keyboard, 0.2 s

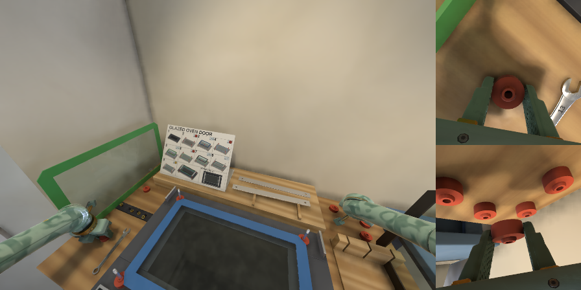R 626 592 411, 62 70 36, -50 0 86, 37. L -489 650 347, -3 97 25, 100 0 10, 37. Base. Head 0 30. Camera 657, 0 50 87, 100 0 0

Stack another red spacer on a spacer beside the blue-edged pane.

R> r44 x5 L> x5
